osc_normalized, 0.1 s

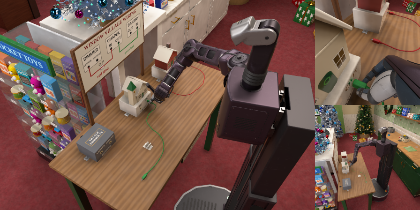R 482 -358 44, 55 10 -83, -30 -90 -31, 5, tips 15 26 104, 14 49 106, 6 38 53, -9 37 47, -19 35 42. Base. Camera 179 689 1189, 17 -66 -73, -97 -25 0

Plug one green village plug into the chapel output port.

[0.000, 0.000, 0.000, 0.000, 0.000, 0.000, 0.65, -0.006, -0.025, 0.000, -0.001, 0.038, -0.006, 0.000, 0.000, 0.013, 0.001, -0.010, 0.011, 0.004, -0.007, 0.016, 0.000, 0.000, 0.000]
